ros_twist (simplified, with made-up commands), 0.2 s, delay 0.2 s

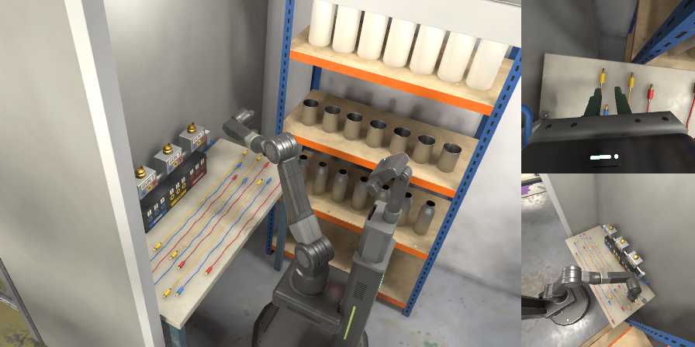R 599 -411 894, 10 -37 -92, -98 -21 -2, 24. Base. Camera -249 1150 2256, 33 -68 -66, -88 -47 4

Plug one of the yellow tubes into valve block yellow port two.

twist: {linear: {x: 0.025, y: -0.045, z: -0.065}, angular: {x: 0.02, y: 0.03, z: -0.31}}
gripper: {position: 0.024}
cmd_vel: {linear: {x: 0.000, y: 0.000}, angular: {z: 0.00}}
